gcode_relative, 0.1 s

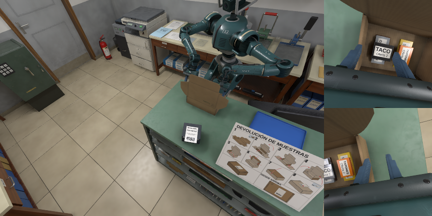R 486 175 972, 37 21 -91, 52 -86 1, 36. L 359 385 966, 29 15 -95, 51 -86 2, 71. Base. Camera 936 984 1786, -16 -62 -76, -93 36 -10

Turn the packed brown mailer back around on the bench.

T1 G91 G1 X-0.8 Y16.9 Z-4.0 A0.6 B-0.7 C-0.3 S36.1
T2 G91 G1 X-3.0 Y17.8 Z-2.4 A1.6 B-2.3 C0.0 S65.4
